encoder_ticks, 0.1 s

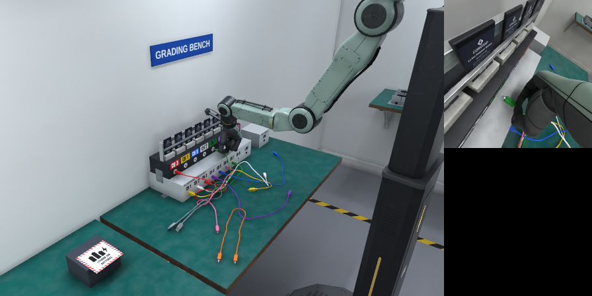R joints -6 21 70 -17 -86 93, 651 21 101, 7 35 -93, 11 -93 -34, 0, tips 22 47 130, 25 64 132, 8 54 76, -13 52 68. Torso joints 838. Base. Camera -300 1133 860, 58 -68 -45, -75 -66 2
1981,2289,2843,1852,1074,3106,0,22,47,130,25,64,132,8,54,76,-13,52,68,838,0,0,2048

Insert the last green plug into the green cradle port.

1984,2294,2840,1860,1069,3098,0,26,72,112,31,39,113,8,55,75,-14,52,67,838,0,0,2048
